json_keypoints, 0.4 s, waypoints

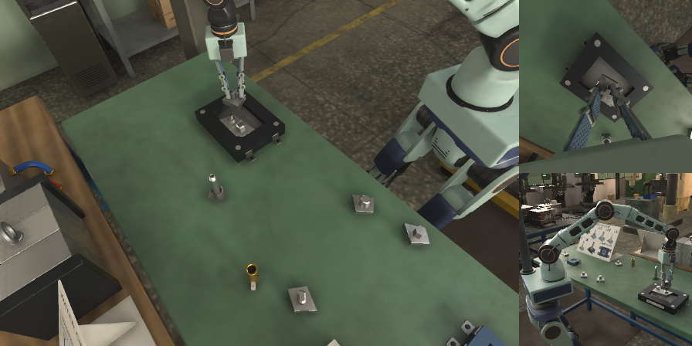R 571 -313 136, 0 1 -100, -96 29 0, 23. Base. Camera 721 389 736, -16 -55 -82, -93 35 -6
{"arm": {"points": [570.6, -313.6, 255.5, 591.4, -319.1, 135.5, 549.8, -306.7, 135.6]}, "base": [0.0, 0.0, 0.000]}

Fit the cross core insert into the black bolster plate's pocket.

{"arm": {"points": [564.4, -346.4, 219.9, 579.7, -354.7, 99.9, 549.7, -338.9, 99.8]}}
